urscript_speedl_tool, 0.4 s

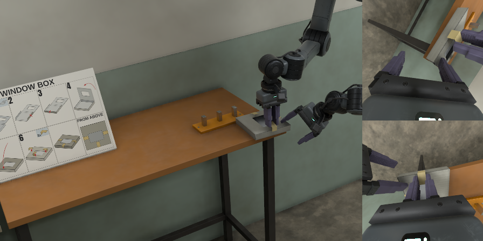R 239 860 1634, 0 100 0, -92 0 -38, 18. L 318 912 1654, -64 66 40, -56 -75 35, 87. Base. Camera 1709, -4 45 89, 100 9 0

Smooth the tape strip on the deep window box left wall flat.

speedl(in_tool([0.015, 0.001, -0.045, 0.00, 0.00, 0.00]), a=5) # right
rq_move(213) # right
speedl(in_tool([0.000, 0.000, 0.000, 0.00, 0.00, 0.00]), a=5) # left
rq_move(22) # left
set_base([0.000, 0.000, 0.000])
